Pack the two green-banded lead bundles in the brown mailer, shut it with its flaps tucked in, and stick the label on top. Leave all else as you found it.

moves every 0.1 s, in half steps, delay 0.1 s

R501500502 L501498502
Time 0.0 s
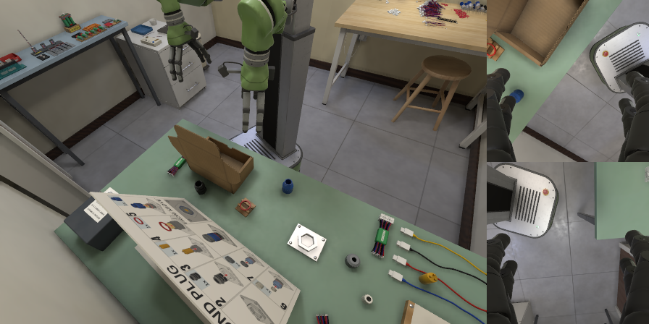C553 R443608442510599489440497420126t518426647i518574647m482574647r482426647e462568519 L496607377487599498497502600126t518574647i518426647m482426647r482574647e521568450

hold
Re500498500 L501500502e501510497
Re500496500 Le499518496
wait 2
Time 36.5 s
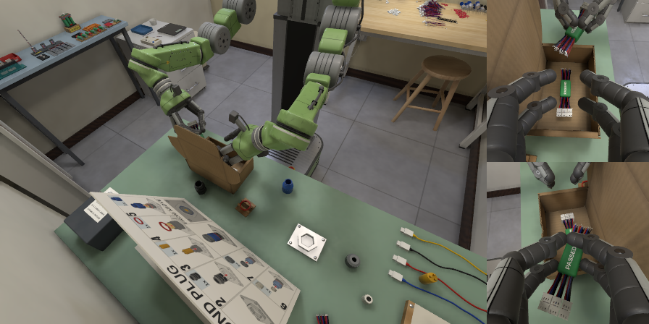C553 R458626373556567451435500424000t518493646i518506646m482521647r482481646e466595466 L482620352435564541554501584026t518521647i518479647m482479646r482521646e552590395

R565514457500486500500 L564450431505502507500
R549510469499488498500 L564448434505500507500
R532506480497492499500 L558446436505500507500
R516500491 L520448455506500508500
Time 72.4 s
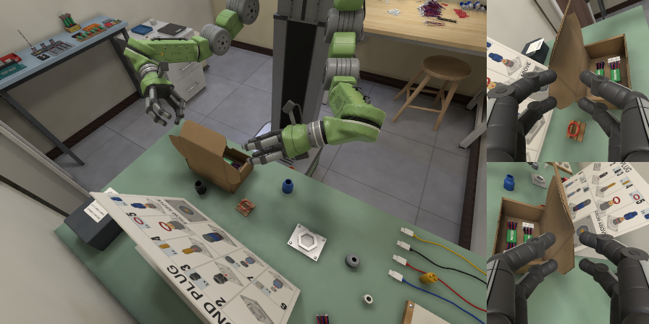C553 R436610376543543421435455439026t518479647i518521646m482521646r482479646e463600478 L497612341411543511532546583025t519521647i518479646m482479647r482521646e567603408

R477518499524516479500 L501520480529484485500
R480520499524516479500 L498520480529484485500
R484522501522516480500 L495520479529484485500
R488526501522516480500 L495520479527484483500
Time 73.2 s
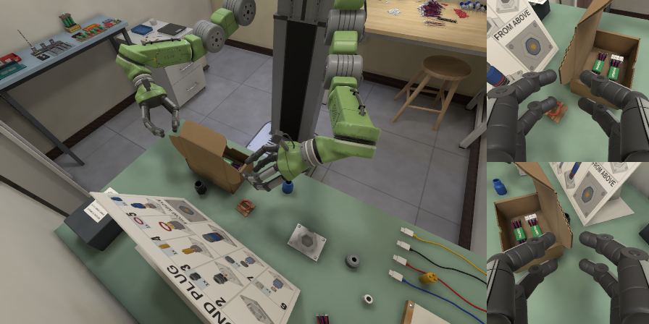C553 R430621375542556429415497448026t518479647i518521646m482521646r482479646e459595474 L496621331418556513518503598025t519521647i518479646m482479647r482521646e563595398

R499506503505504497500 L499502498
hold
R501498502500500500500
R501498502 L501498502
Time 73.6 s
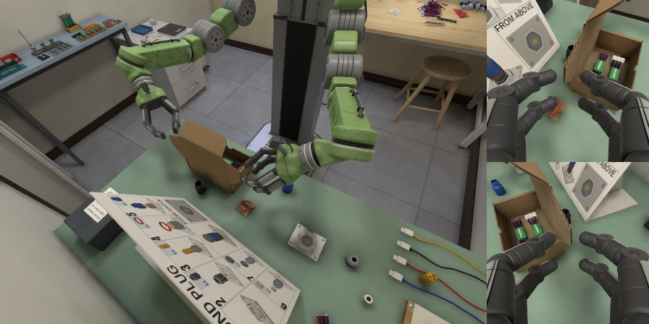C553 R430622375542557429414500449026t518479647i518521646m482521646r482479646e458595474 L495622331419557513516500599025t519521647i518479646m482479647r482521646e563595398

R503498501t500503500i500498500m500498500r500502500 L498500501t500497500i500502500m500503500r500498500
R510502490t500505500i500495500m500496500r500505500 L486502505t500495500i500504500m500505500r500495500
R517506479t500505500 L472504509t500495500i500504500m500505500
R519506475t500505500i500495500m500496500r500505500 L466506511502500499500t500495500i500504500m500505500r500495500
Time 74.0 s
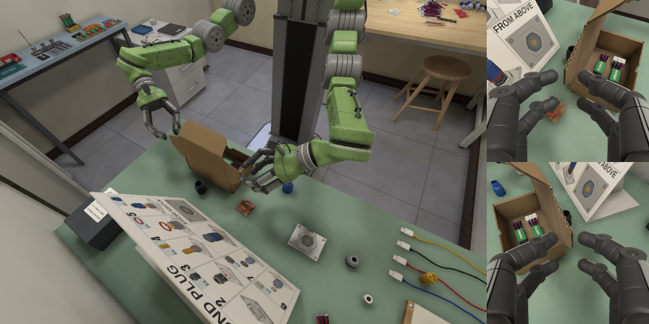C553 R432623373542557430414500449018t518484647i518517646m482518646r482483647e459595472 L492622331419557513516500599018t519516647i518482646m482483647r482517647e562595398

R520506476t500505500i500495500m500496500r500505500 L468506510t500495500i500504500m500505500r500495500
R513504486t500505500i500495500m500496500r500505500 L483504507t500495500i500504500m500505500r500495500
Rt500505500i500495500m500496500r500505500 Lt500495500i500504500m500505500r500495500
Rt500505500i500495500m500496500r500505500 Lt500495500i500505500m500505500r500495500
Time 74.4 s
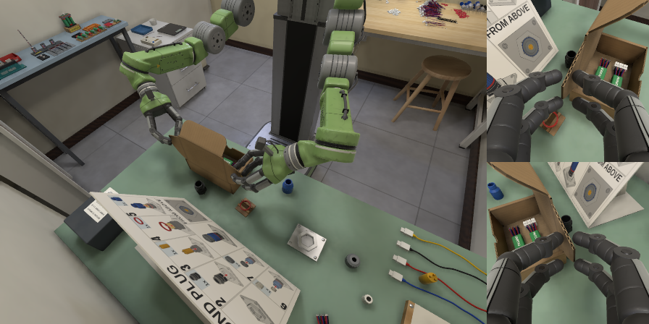C553 R434624369542557430414500449007t518490647i518512647m482514646r482488647e460595471 L488624332419557513516499599008t519510647i518487646m482488647r482512647e560595398

Rt500505500i500495500m500496500r500505500 Lt500495500m500506500r500495500
Rt500501500i500495500m500501500r500505500 Lt500499500i500505500m500506500r500495500
R501498502i500500499m500501500r500505500 Li500505500m500506499r500495500
Rt500510496i500487494m500487495r500511495 Lt500490495i500512494m500514493r500489494
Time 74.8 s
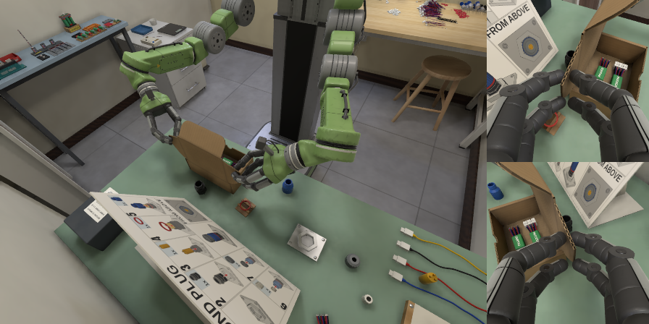C553 R434624369542557429414500449002t518491647i518509647m482514647r482494647e460595471 L488624332419557513516499599003t519509647i518491647m482492648r482507647e560595398

Rt500519490i500475486m500474487r500522486 Lt500480489i500523487m500524485r500478486
Rt500525485i500466478m500466480r500529479 L499498503t500473484i500530480m500534477r500470479
Ri500468479r500526481 Lm500532478
R505498507500506500500 L502498506500494500500m500532479
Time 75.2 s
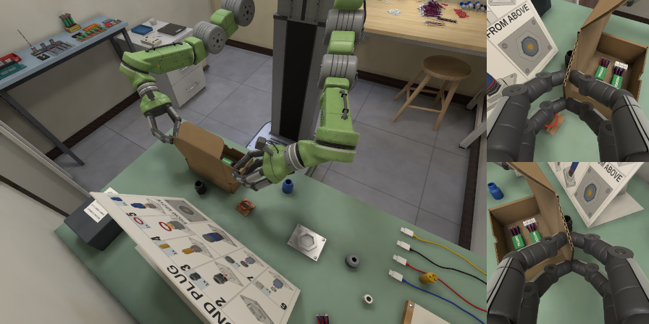C553 R434624369542557430414500449000t519494646i518507646m482509645r482499643e460595471 L488624332419558513516499599000t519506646i518493645m482494646r482503644e560595398

R508498509500512500500 L504498512500486500500
R515498514500522500500i500468479 L506498520500478500500t500476486
R519500516499530498500 L507498524500472500500
R523500516497534499500 L507500527501466502500
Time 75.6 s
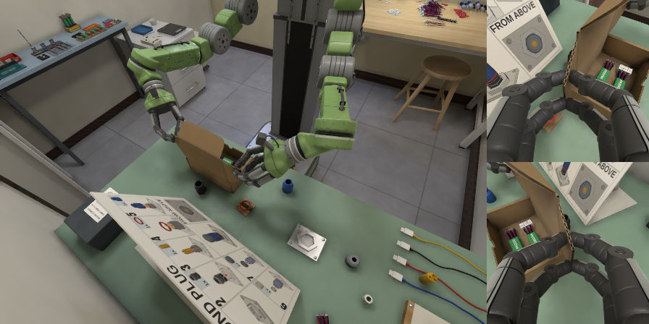C553 R437624372528558423406500466000t519494646i518507646m482509645r482499643e467599477 L489624336419558498498500600000t519506646i518493645m482494646r482503644e562601408

R524500513497534499500 L502500528501464502500
R526500509499534498500 L499500527501464502500
R526500506499536498500 L497500527499466503500
R527500503500536500500 L492500527499466503500
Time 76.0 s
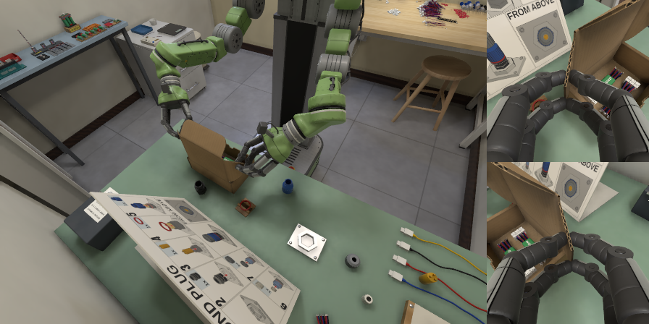C553 R441624373510558419401500488000t519494646i518507646m482509645r482499643e478604486 L490624340421558479475500597000t519506646i518493645m482494646r482503644e564608423

R528500502500536500500 L490500528501464502500
R532502500497536499500 L488500528499464503500
R532502497494534499500 L484502530498466504500
R535506498491532501500 L485506535495468506500
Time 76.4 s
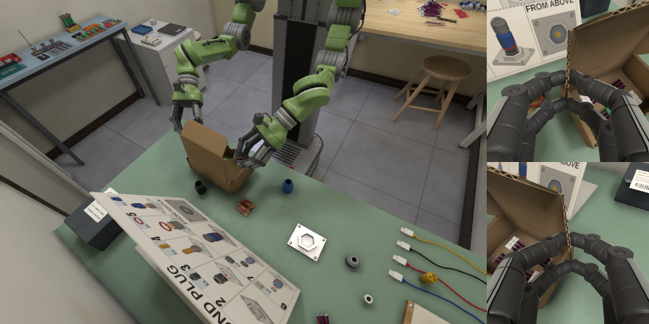C553 R447624374485556418402500518000t519495646i518507646m482508645r482498643e486605493 L487624346430556456447500585000t519505646i518492645m482494646r482504644e566611436

R540512502488528504500 L486512536492472510500
R540520509482520505500 L493520539489480515500
R535528515478512508500 L500528539485490517500
R528536519477502509500 L507536534484498519500
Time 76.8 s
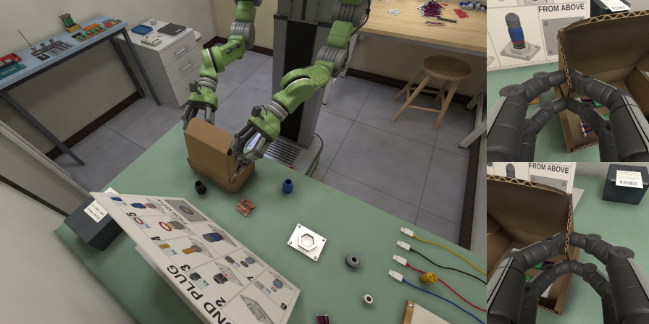C553 R453627375472546415405500531000t519495646i518508645m482506644r482497644e491609502 L487627352431546443436500577000t519504646i518491645m482494646r482504644e573615449

R519540521477496509500 L511540526484504519500
R511536516482494505500 L510536518489506515500
R502528511488494504500 L508528509492506510500
R501518504i500468481
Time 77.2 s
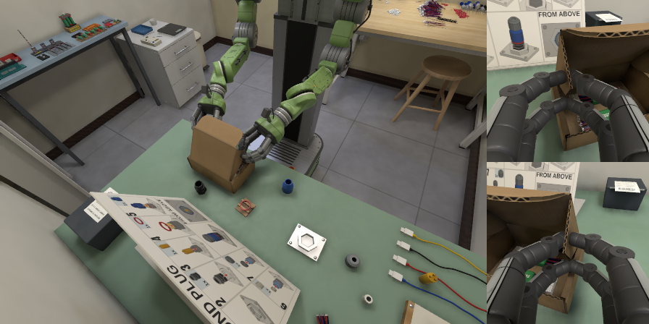C553 R455633379473530409404501529000t519494646i518507644m482507644r482497644e493613510 L490633355426531441438500578000t519505646i518492644m482494646r482504644e577618457

R501512502 L499510503
hold
Rt499523486i501469482
Lt499483490i501523488m500524486r500478487
Lt500494497i500508497m500509496r500492496
Lt500501500i500499500m500499500r500501500
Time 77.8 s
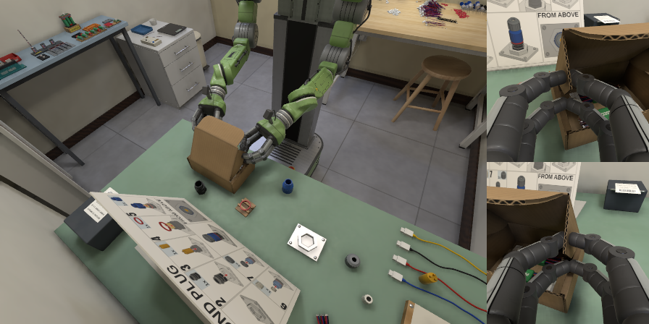C553 R455633379473530408404500528000t519494646i518507644m482507644r482497644e493613511 L490633355425531441438500578000t519505646i518492644m482494646r482504645e578619457

Lt500501500m500499500r500501500
Lt500501500i500498500m500499500r500501500
Lt500502499i500498500m500499499r500502499
L499502498500502500500t500507500i500495501m500495500r500505500
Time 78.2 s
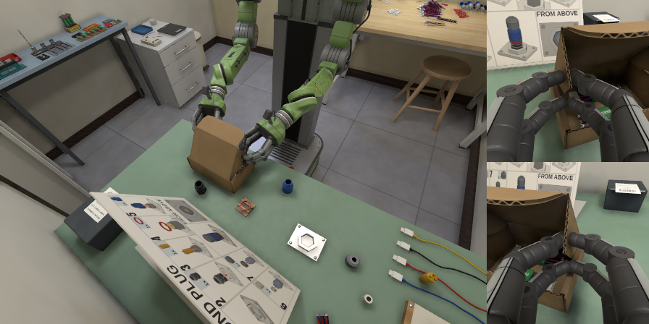C553 R455633379473530408404501528000t519494646i518507644m482507644r482497644e493613511 L490634356425531441438500579002t519507646i518489645m482492646r482506645e578619457

Ri501470482 Lt499513500i500486501m500489500r500512501
L500500500t499517501i500478501m500484501r500518502
Lt499514500i500480500m500485500r500516501
Rt499524485i501470483 Li500491500r500511500
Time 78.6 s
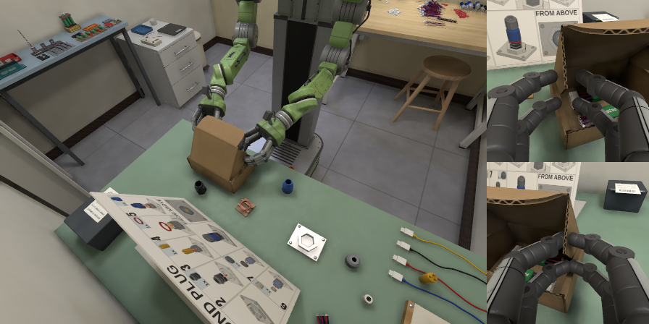C553 R455633379473530408404501528000t519494646i518507644m482507644r482497644e493613511 L490634355425531442439500579033t519522647i518473646m482480647r482520646e577619457

Li500501500r500506500
L502498503i500505500
L512494511m500499500
L526486521
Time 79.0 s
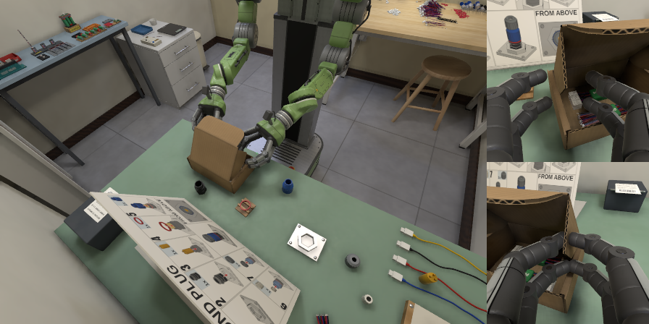C553 R455633379473530408404501528000t519494646i518507645m482507644r482497644e493613511 L490634356425531442439500579041t518527646i518470646m482473646r482528646e578619458

L534474535503496498500
L535460547505494494500
L527444559509490489500e535478539
Ri501470483 L519430567515486487500
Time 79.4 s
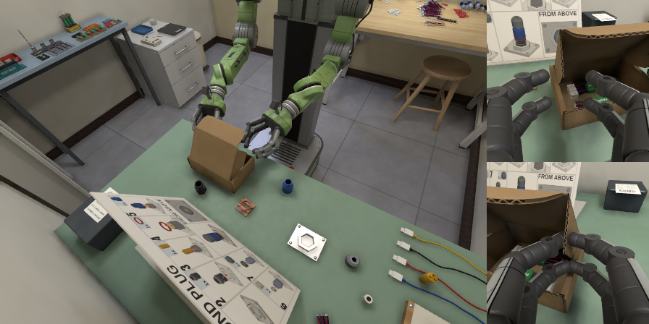C553 R455633379473530408404500528000t519494646i518507645m482507644r482497644e493613510 L497627364428536441436500577040t518527646i518471646m482473646r482528646e584615467

Ri501470483 L505422560519484485500
Ri501470483 L486422544519482482500
Ri501470483 L454438510519480482500
Ri501470483 L423454480517480483500
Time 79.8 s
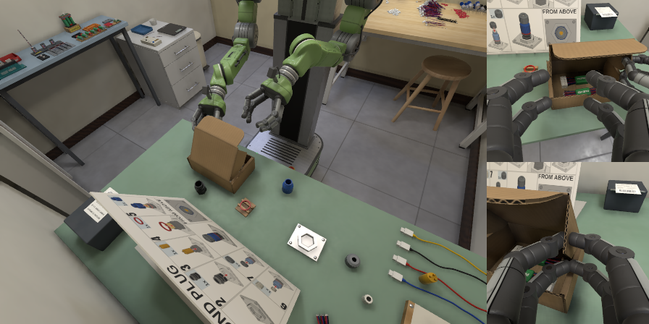C553 R455633379473530408404500528000t519494646i518507645m482507644r482497644e493613510 L497612375441551438427498568040t518527646i518471646m482473646r482528646e583609460

Ri501470483 L409464463517482483500
Ri501470483 L411474459516484484500
Ri501471484 L433494471512488489500
Ri501471484 L459514482505494494500
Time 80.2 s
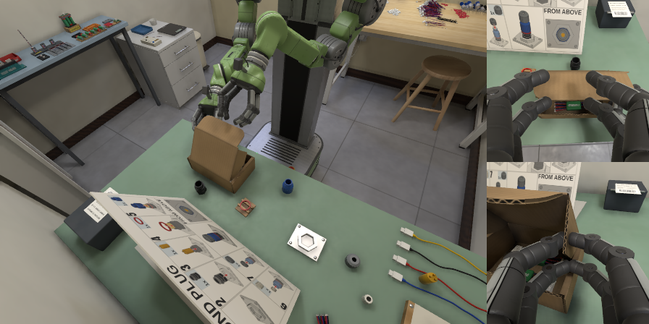C553 R455633379473530408404501528000t519494646i518507645m482507644r482497644e493613511 L479606367456565438418500558040t518527646i518471646m482473646r482528646e560603443

Ri502471484 L483532493503498498500
Ri502471484 L497540499
Ri502471484 L500540500
Ri502471484 L498536497i500501501
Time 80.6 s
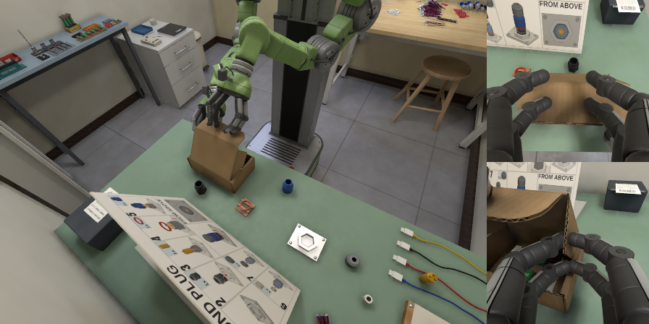C553 R455633379473530408404500528000t519494646i518507645m482507644r482497644e493613511 L475613366458567439417500556040t518527646i518471646m482472646r482527646e559604442

Ri502471484 L499524496m500499501r500501501
Ri502471484 L502514499
Rt499525484i502471484
Ri502471484
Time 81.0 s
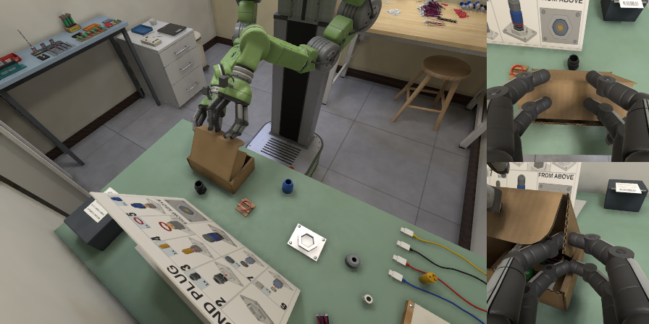C553 R455633379473530408404500528000t519494646i518507645m482507644r482497644e493613511 L475615366458567439417500556040t518527646i518472647m482472646r482527646e560605442

R499504498502500499500t500519489i501478489m500478488r500522488
Rt500507497i500492497m500492497r500508497
R499502498t500499500i500500501m500501500r500499500
Rt500499500i500501500 Lr500502502
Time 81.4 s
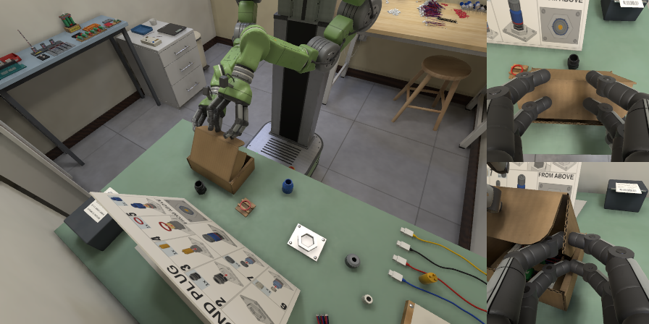C553 R455634379473530408404500528000t519493647i518507645m482508645r482496645e493613510 L475615366458567439417500556039t518527646i518472647m482472647r482527646e560605442

Rt500499499i500502499m500501499r500498499
Rt500499499i500502499m500501499 Lr500503502
Rt500494499i500506500m500505500r500494500 Lr500504501
Rt500487499i500513501m500512501r500487502
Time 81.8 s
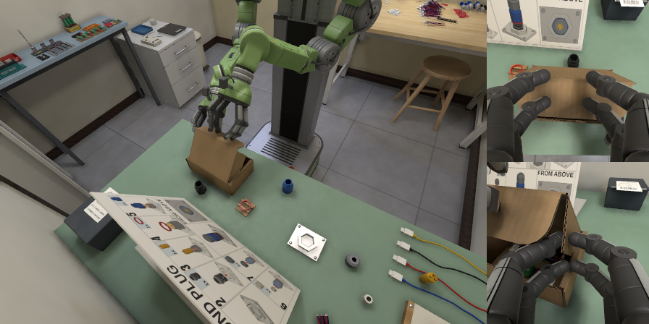C553 R455634379474531409404500528003t519490646i518509645m482510645r482494644e493613510 L475615365458567439417500556039t518527646i518472647m482471647r482526647e560605442

Rt499479500i500518502m500518502r500481503 Lm500501500r500505501
Rt499474499i500520501m500521501r500479502 L500506500
Rt499474498i500517501m500518501r500481501
Rt500480497m500510500r500487500 Lr500506501
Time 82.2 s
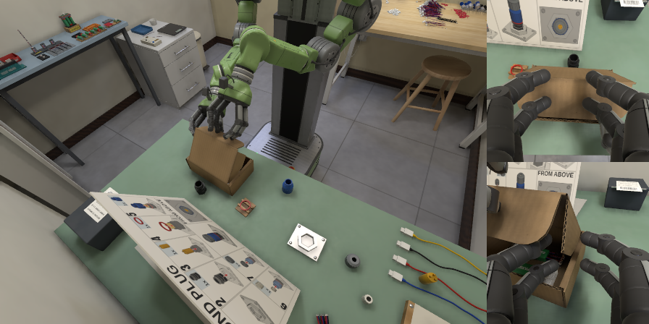C553 R455634379474531409404500528046t518466646i518528646m482529646r482474647e493613510 L475615365458567439417500556039t518527646i518472647m482472647r482527647e559605442

Rt500488499i500505500
Rt501496500
Rt501502501 Lr500506501
Rt501505502
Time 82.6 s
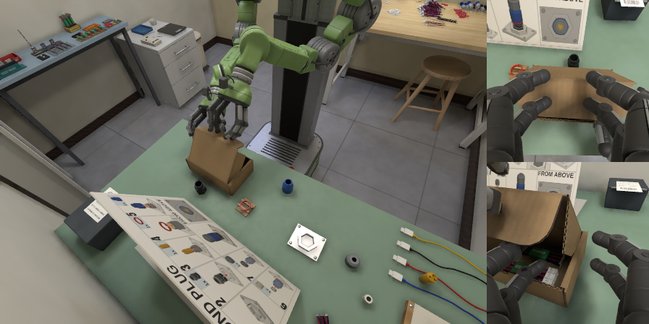C553 R455634379474531409404500528068t518452644i518536647m482536646r482464646e493613510 L475616365458567439417500556039t518527646i518472647m482472647r482528647e559605442

Rt500507502
Rt500508502
Rt500507501
Rt500506500 Lr500502501
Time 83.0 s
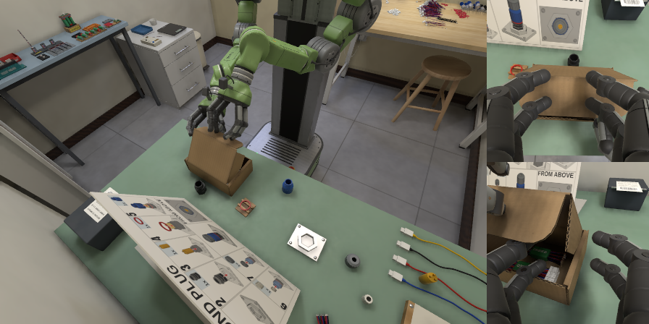C553 R455634379474531409404500528060t519459646i518536647m482536646r482464646e493613510 L475616365458567439417500556039t518527646i518472647m482472647r482530647e559605442

hold
hold
R501498504 Lr500501501
R504494517 Lr500501500
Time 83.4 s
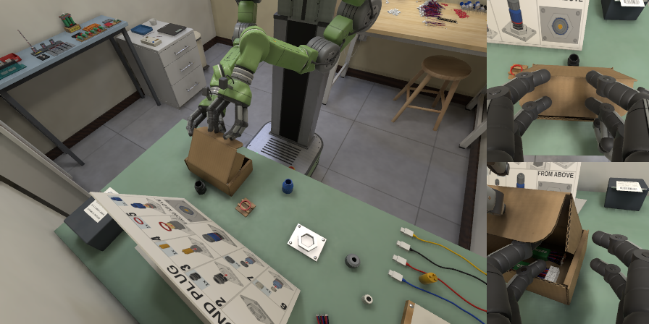C553 R455634379473531409404500528056t519464646i518536647m482536646r482464646e493613510 L475616365458567439417500556039t518527646i518472647m482472647r482530647e559605442

R507488532
R491478543504500495500 Lr500501500
R469470546510500490500 Lr500500501
R445462536517500483500
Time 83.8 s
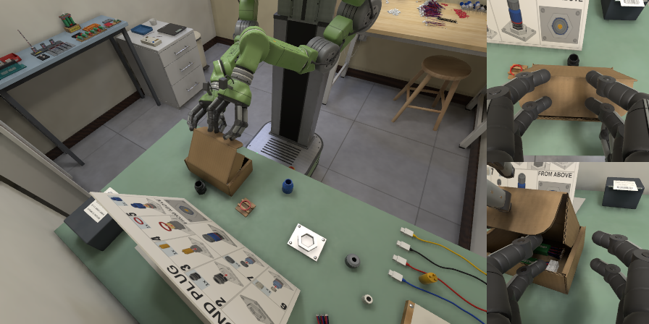C553 R453631386474534410404502528056t519464646i518536647m482536646r482464646e496611516 L474616365458567439417500556039t518527646i518472647m482472647r482530647e559605442

R426460517523498477500 Lr500499500
R425468484525498476500 L503506501
R434478451526500477500
R444488427527500476500 L503506501r500499500
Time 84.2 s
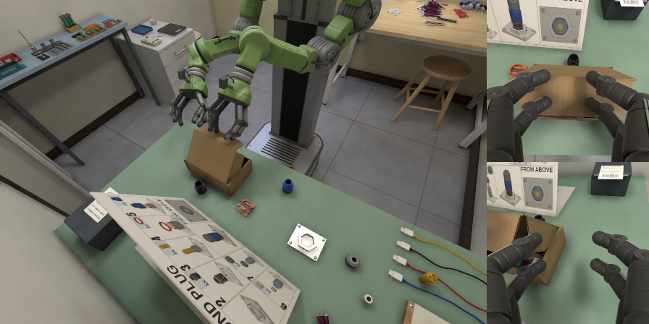C553 R439624387482551416405513528056t519464646i518536647m482536646r482464646e488606500 L475616366458567439417500556039t518527646i518472647m482472647r482529647e560605443

R454492413527500476500 L504506502r500498500
R471500408526500477500 L504508502
R492510411526500477500 L504506502
R521524418527500476500 L504506502r500498500
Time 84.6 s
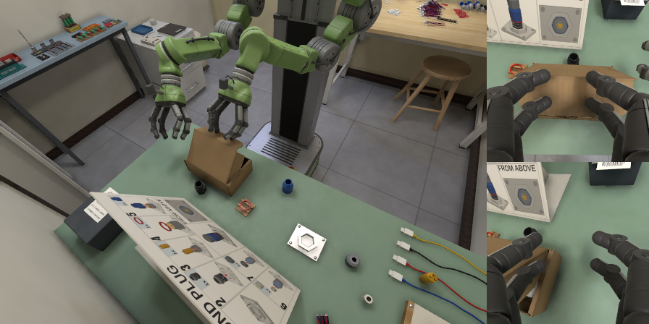C553 R431625366495571430409525532056t519464646i518536647m482536646r482464646e473595475 L475616366458567439417500556039t518527646i518472647m482472647r482529647e560605443

R544534423525500476500 L504506502r500498500
R559542427523498477500 L505506504r500498500
R564546431524498479500
R563546437522500480500 L504504502r500498500
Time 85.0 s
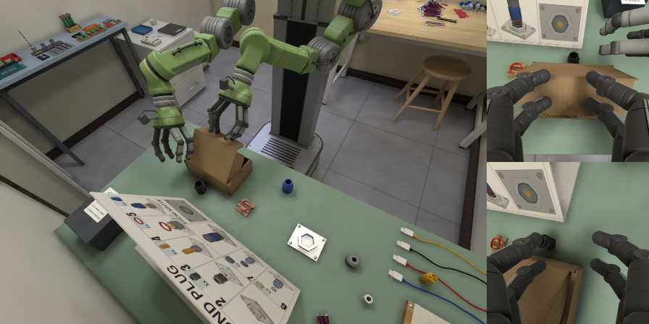C553 R440632352508581442413534536056t519464646i518536647m482536646r482464646e468584455 L475617366458567439417500556039t518527646i518472647m482472647r482528647e561605443

R557548446519500482500
R546548468512500489500 L504506502
R534544489e509518482 Le501500502
R523536506e511538505 L502504503m500499499e500498500
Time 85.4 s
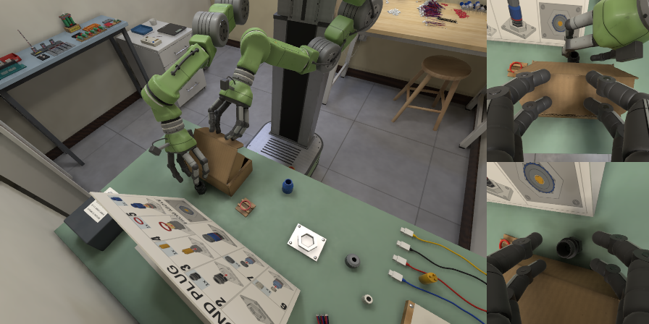C553 R451643342517587453417538540056t519464646i518536647m482536646r482464646e468579444 L475618366458567439417500556039t518527646i518472647m482473647r482528647e561605444

R516520513e509532513 L502504503
Re506516508 L500508500505500497500
R506510508e502506503 L501514497510500493500e484500487
Re501504502 L498520494512500489500r500501501
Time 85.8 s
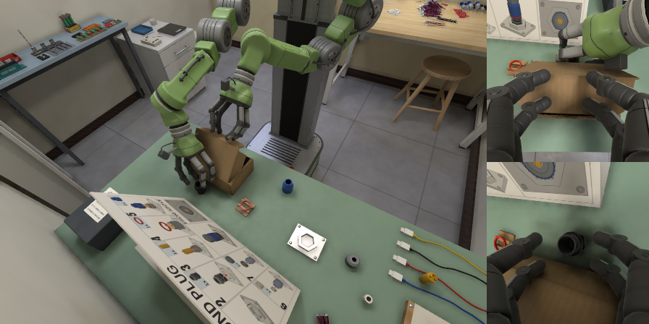C553 R453645343517586452417539540056t519464646i518536647m482536646r482464646e469583445 L475618367459569441417500556039t518527646i518472647m482472646r482526646e560605443

L497526495514500488500r500501501
R503508505500500500500 L498530497513500491500m500500501
L501542497512500492500t500501501r500502501
L502550499507500495500r500503501
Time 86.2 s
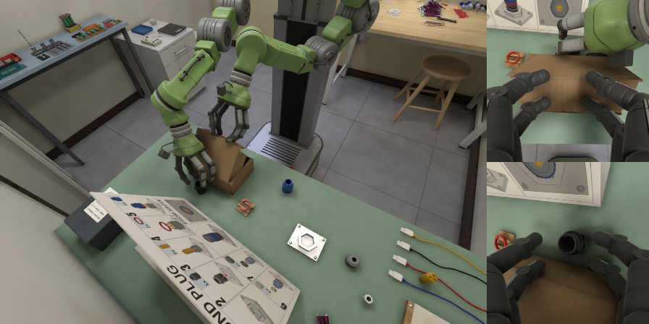C553 R453645344517586452417539540056t519464646i518536647m482536646r482464646e469583445 L476620367463576447418500557039t518527646i518471646m482471647r482526646e557603440

Rm500501500 L502556499502500499500t500502502r500504501
L502558499497498499500m500501500
Rr500499500 L502556499r500504501
L502554499501500497500t501503502r500504501
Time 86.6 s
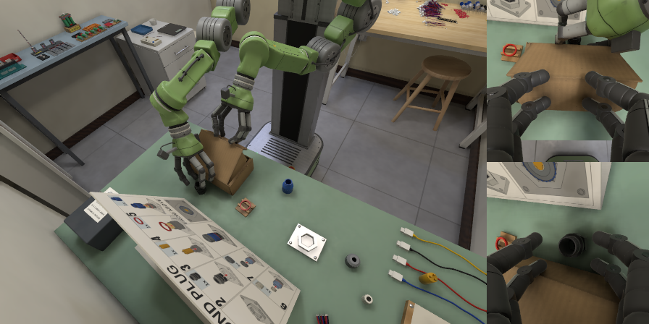C553 R453644343517586451417539540056t519464646i518536647m482536646r482465647e468582444 L477626370462575445417499556039t517526645i518471646m482472647r482526646e561606444

L499546496r500504501
Rr500498500 L499532491t502506503r500504501
Rm500500501 Lt501501501
R506510508 Lt500499499
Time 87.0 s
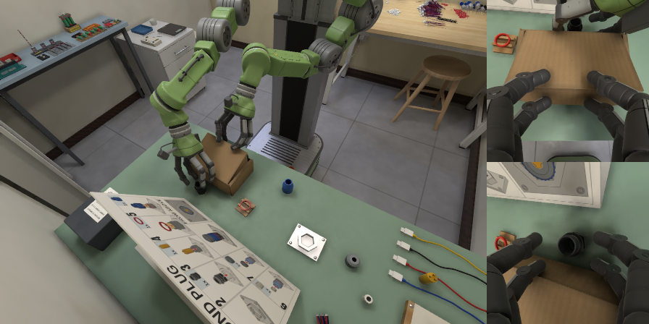C553 R453645343517586452417539540056t519464646i518536647m482536646r482464647e469583445 L478632370462576447418500557042t518530648i518472647m482472647r482528646e563607444

Lt500498499
Rm500499500
L502498492498500501500
L501494487498502501500
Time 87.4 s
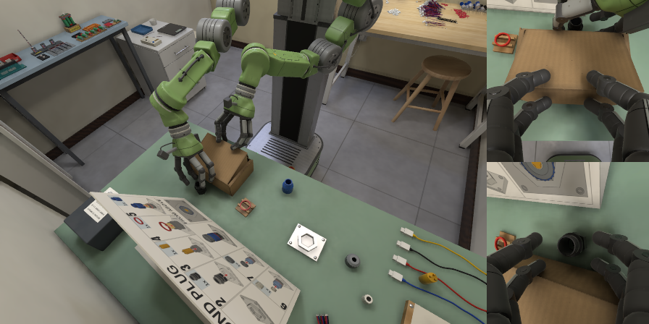C553 R453645343517586452417539540056t519464646i518536647m482537647r482464647e469583445 L478632370462576447418500558040t519528647i518472647m482473647r482529646e563607444

L499490484m500499500
L493486483497500499500
Rm500499499 L490484482r500500502
Rr500500499 L489484481498498501500r500499502
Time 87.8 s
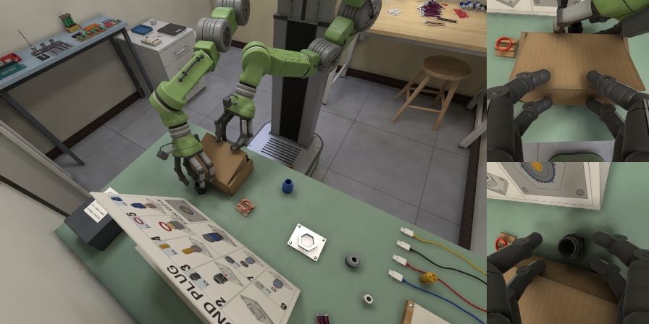C553 R452644342517586452418539541056t519464646i518536647m482536647r482464647e469582445 L477630368462577448420500559040t519528647i518472647m482473646r482530646e561606443

Rr500500499 L488486479m500498501
Rr500499500 L488488479498496501500r500498502
Rr500499500 L490494482m500498501
hold
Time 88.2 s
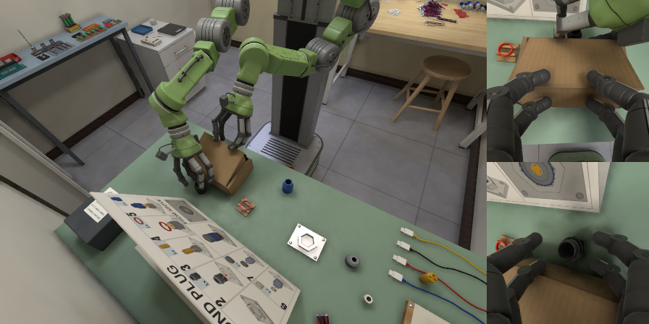C553 R452644342517586451418539541056t519464646i518536647m482535646r482465647e469582444 L476627367463578450420500560040t519528647i518472647m482472646r482530646e559605441

Lr500498502
hold
Rm500501500r500498499 Lm500498501r500498502
L497506492
Rm500501501 L501508497r500497502
Rr500497499 L504510499493494505500
